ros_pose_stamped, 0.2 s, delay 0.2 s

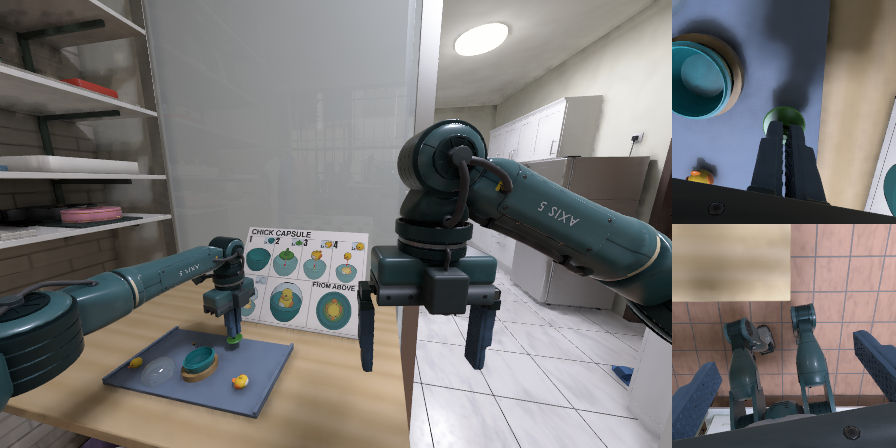R 337 -102 1058, 0 0 -100, 0 -100 0, 110. L 629 241 881, 0 0 -100, 90 -43 0, 5. Base. Camera 122 -2 1248, 98 -2 -19, -2 -100 0
right_pose: {position: {x: 0.3372, y: -0.1020, z: 1.0579}, orientation: {x: -1.000, y: 0.000, z: 0.000, w: 0.000}}
right_gripper: {position: 0.1100}
left_pose: {position: {x: 0.6289, y: 0.2413, z: 0.8807}, orientation: {x: 0.847, y: 0.532, z: 0.002, w: 0.000}}
left_gripper: {position: 0.0046}
base: {forward: 0.0000, left: 0.0000, turn_left: 0.000}

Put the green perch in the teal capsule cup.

right_pose: {position: {x: 0.3371, y: -0.1018, z: 1.0580}, orientation: {x: -1.000, y: 0.000, z: 0.000, w: 0.000}}
left_pose: {position: {x: 0.6002, y: 0.2633, z: 0.9010}, orientation: {x: 0.692, y: 0.722, z: -0.001, w: -0.001}}
left_gripper: {position: 0.0004}
base: {forward: 0.0001, left: -0.0001, turn_left: 0.000}
